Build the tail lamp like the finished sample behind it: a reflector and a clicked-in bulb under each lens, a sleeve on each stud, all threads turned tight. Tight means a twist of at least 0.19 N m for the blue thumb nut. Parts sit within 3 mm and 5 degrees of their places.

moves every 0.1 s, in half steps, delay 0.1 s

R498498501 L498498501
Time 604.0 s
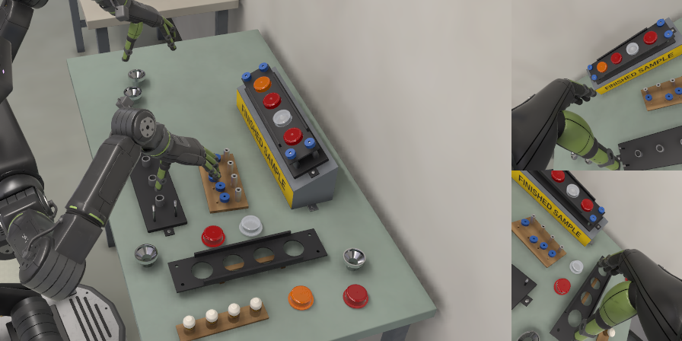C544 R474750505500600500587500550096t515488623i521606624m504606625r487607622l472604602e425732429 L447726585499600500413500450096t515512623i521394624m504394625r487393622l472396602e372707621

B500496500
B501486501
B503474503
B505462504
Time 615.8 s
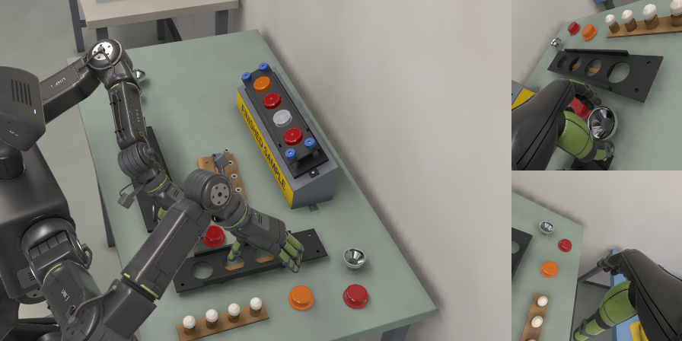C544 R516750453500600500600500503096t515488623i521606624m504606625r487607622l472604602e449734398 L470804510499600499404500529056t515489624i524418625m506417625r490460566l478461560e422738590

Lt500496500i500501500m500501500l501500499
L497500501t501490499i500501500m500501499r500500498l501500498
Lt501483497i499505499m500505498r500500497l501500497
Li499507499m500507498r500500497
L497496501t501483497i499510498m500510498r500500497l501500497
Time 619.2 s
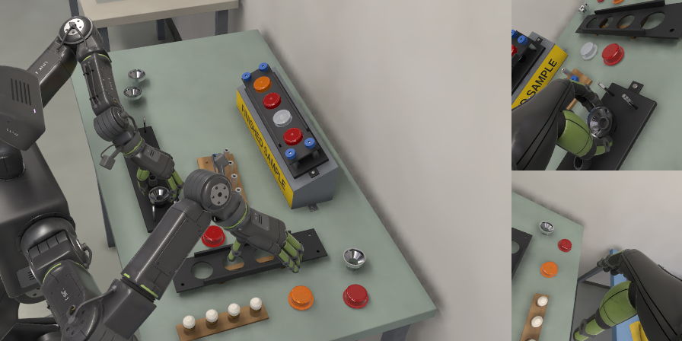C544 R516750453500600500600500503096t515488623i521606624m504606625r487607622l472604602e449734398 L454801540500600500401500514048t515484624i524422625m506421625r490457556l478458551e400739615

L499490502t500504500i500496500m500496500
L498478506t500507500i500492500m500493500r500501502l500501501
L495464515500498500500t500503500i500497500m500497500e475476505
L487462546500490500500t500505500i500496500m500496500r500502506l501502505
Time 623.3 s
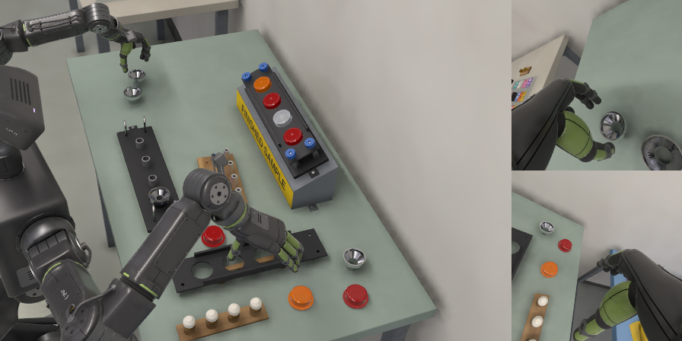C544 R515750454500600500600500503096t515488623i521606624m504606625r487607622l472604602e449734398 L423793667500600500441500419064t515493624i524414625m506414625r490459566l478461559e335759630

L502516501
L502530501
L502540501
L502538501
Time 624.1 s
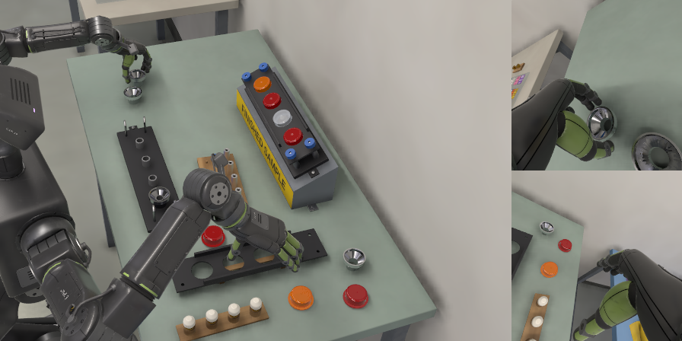C544 R515750454500600500600500503096t515488623i521606624m504606625r487607622l472604602e449734398 L424804667500600500442500419051t515487625i524420625m506420625r490459566l478461559e334762630

Lt500497500i499500500m500500499
Lt501489499i499502500m500502499r500500497l501499498
Lt502482497i499505499m500505498
Li499507499r500500497l501499497
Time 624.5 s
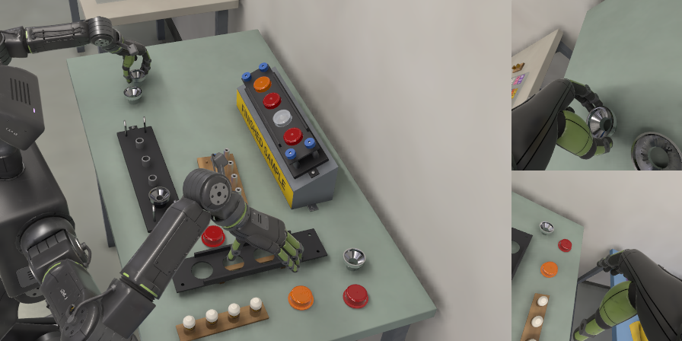C544 R515750454500600500600500503096t515488623i521606624m504606625r487607622l472604602e449734398 L424804667500600500442500419047t515484625i524422626m506422625r490459564l479461558e334762630

L501488496t501483497i499511498m500510498r500500497
L503466490500504500500l500500498
L507450471500512500500r500500497l500500498
L510444442502522501500l500500498
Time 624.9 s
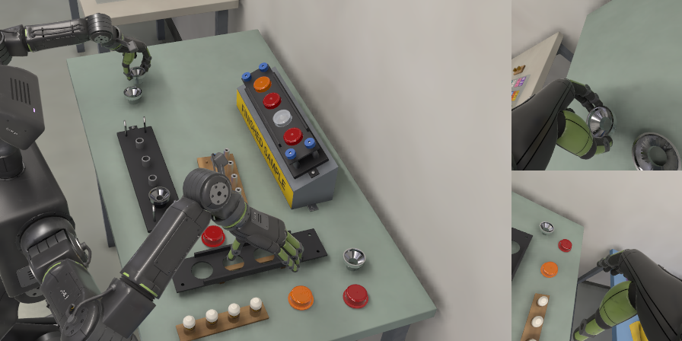C544 R515750454500600500600500503096t515488623i521606624m504606625r487607622l472604602e449734398 L424800666500600500440500420046t515483624i524423625m506423625r490459561l479460555e335761630

L515450423502532501500r500499497l500499498e495486496
L518464413500536500500
L519474409498536499500r500499498l500499498
L517478409497536501500
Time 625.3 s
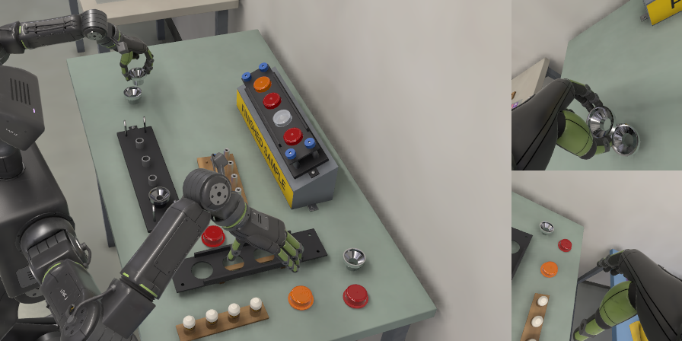C544 R515750453500600500600500503096t515488623i521606624m504606625r487607622l472604602e449734398 L428790646500600501421500439046t515484624i524423625m506423625r490458558l478459553e334759630

L519476409499538502500t500482497r499499498l500499498
L519476409500538500500
L519478409498538499500
L519480409498538499500e518480502
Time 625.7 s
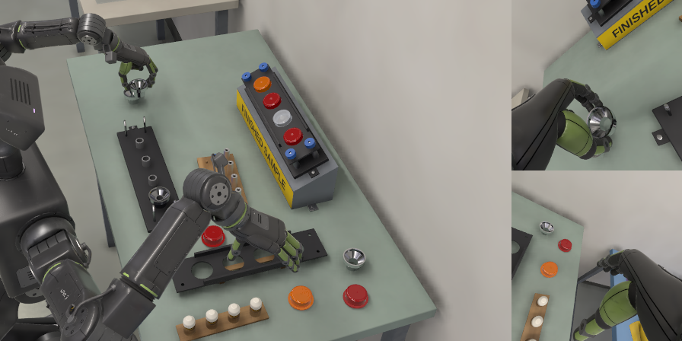C544 R515750454500600500600500503096t515488623i521606624m504606625r487607622l472604602e449734398 L431786629500600501408500461046t514484624i524423625m506423625r490458556l478458551e335758630

L518486411500538500500e520478502
L518492411500536500500e524480504
L519500409498536499500e528482503
L519502409498538499500
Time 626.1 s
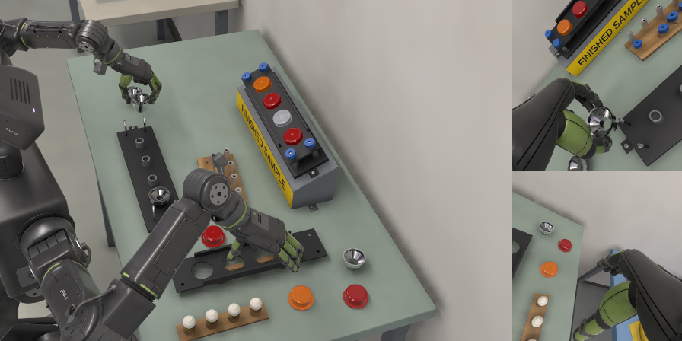C544 R516750453500600500600500503096t515488623i521606624m504606625r487607622l472604602e449734398 L436784607500600501400500491046t514484624i524423625m506423625r490458556l478458551e342752631

L516504411498538499500
L516510411500536500500
L518514413500536500500
L517514417498534499500
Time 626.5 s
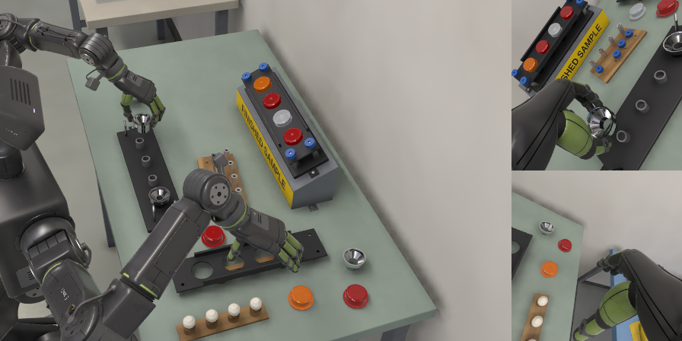C544 R515750453500600500600500503096t515488623i521606624m504606625r487607622l472604602e449734398 L440786587500600501402500519046t514484624i524423625m506423625r490458556l478458551e351749631

L513510433498528499500e543484497
L509506453498520499500
L504504474498512499500
L501502490t502482497i499509499r500499500
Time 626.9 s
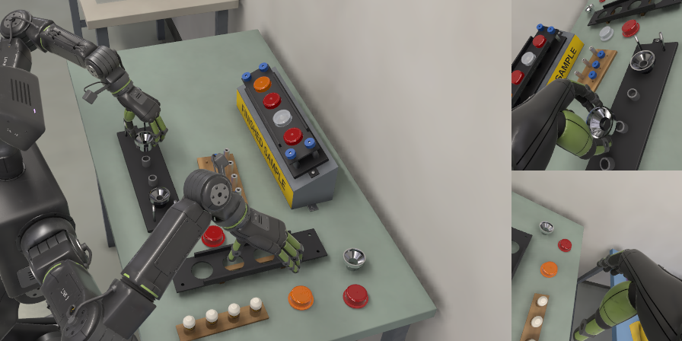C544 R516750453500600500600500503096t515488623i521606624m504606625r487607622l472604602e449734398 L442788576500600500406500535046t514484624i524423625m506423625r490458556l478458551e359746631

hold
hold
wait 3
L497498503
hold
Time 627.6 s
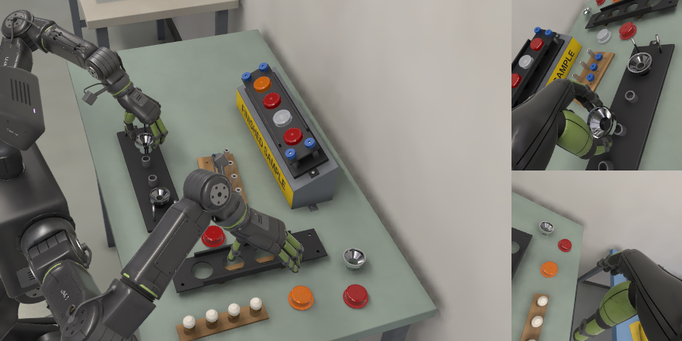C544 R516750453500600500600500503096t515488623i521606624m504606625r487607622l472604602e449734398 L442788575500600500406500535046t515484624i524423625m506423625r490457556l478458551e359747631

hold
L499500502
hold
L499502502
L497510501
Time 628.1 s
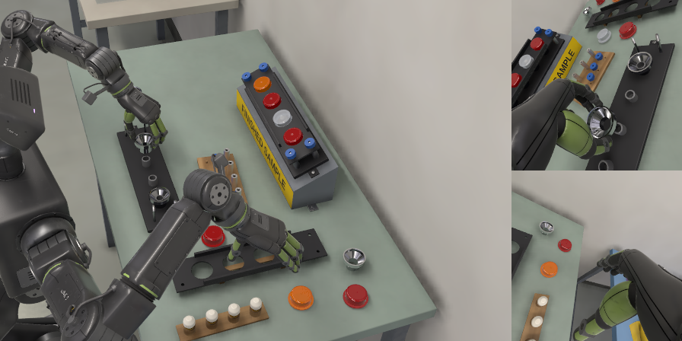C544 R516750453500600500600500503096t515488623i521606624m504606625r487607622l472604602e449734398 L442788576500600500406500535046t515484624i524423625m506423625r490457556l478458551e359747631

L497524501
L498532499
L498534499502500501500
L498534499
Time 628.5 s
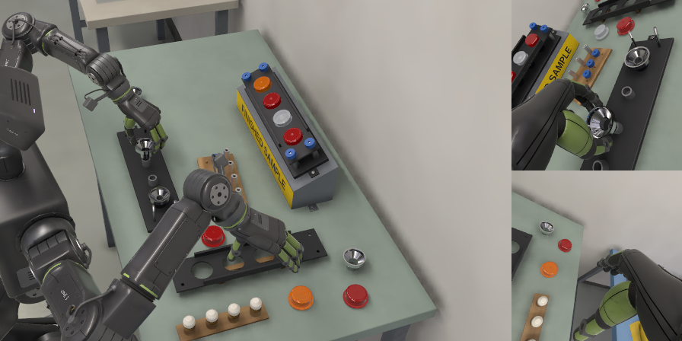C544 R516750453500600500600500503096t515488623i521606624m504606625r487607622l472604602e449734398 L442793576500600500406500535046t515484624i524423625m507423625r490457556l478458551e359749631

L498532499
L497526501
L497520501
L497512501
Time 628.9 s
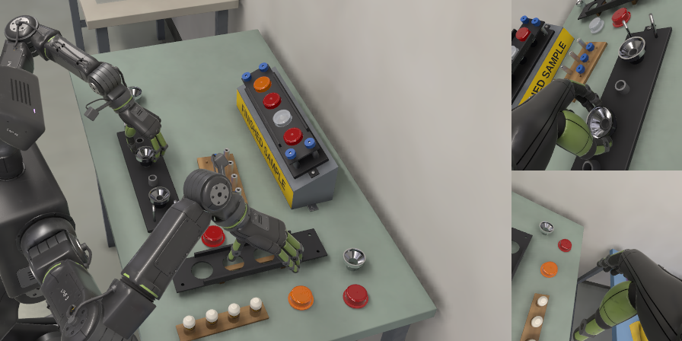C544 R516750453500600500600500503096t515488623i521606624m504606625r487607622l472604602e449734398 L442800576500600501406499535046t515484624i524423625m507423625r490457556l478458551e359751632

hold
hold
hold
L499498502t501491499i499505499m500505499
L499496502t500501500i500501500m500501500
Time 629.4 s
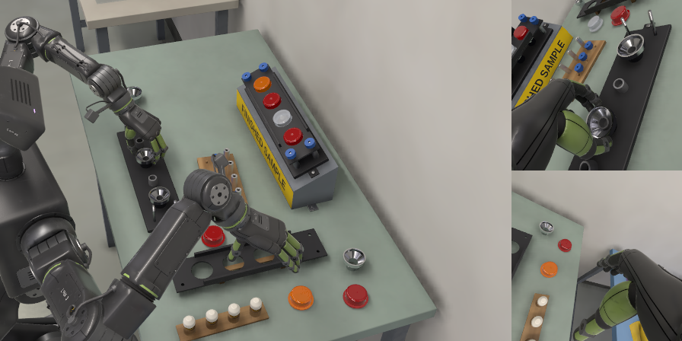C544 R516750453500600500600500503096t515488623i521606624m504606625r487607622l472604602e449734398 L441801576500600501406499535046t515484624i524423625m507423625r490457556l478458551e359752632

L500494500t500502500i500498500m500498500
L499490502t500504500i500496500m500496500
L496478505t500507500i500492500m500492500r500501502l500501501e492486498
L494464511500498500500t500503500i500497500m500496500r500500503
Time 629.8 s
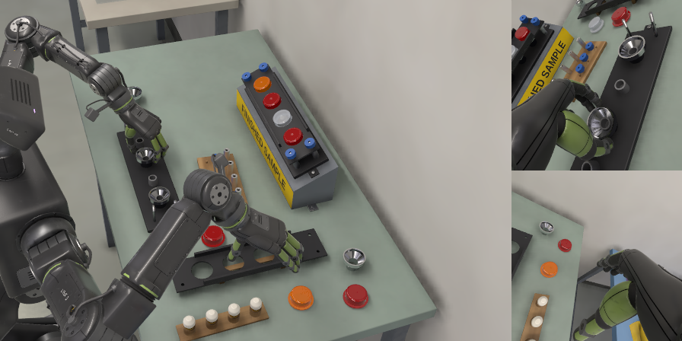C544 R516750453500600500600500503096t515488623i521606624m504606625r487607622l472604602e449734398 L441799576500600501406499535056t515489625i524418625m507418625r490457556l478458551e359751632

L488458536500486500500t500505500i500496500m500496500r500500504l501502505
L483460564498474499500t500502500r500501503l501501504
L478468581498466499500r500501503l501502504
L476478587498464499500r500503504l501502503
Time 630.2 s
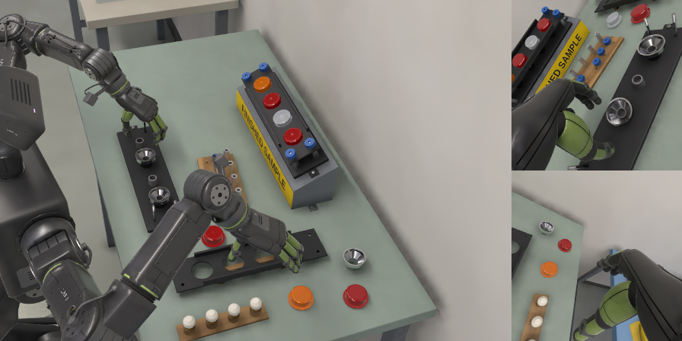C544 R516750453500600500600500503096t515488623i521606624m504606625r487607622l472604602e449734398 L439791585500600500402500522063t515492625i524414625m507414625r490458561l478460555e353750632

L475486589500462500500l501501503
L475492591500462500500r500501503
L475496591500462500500
L475498591502464501500r500499502l500499501
